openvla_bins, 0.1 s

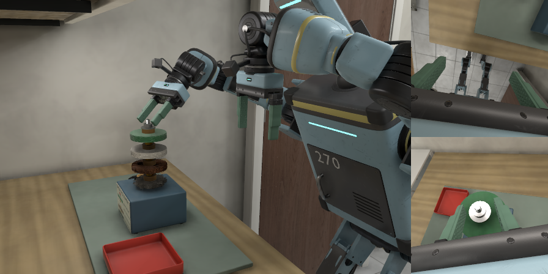R -155 -49 994, -52 76 -39, -74 -18 65, 49. L 113 -20 801, -1 97 25, -44 -23 87, 110. Base. Camera 507, 1 -97 -25

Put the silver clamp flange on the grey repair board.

128 128 128 128 128 128 114 128 128 128 128 128 128 255 128 128 128
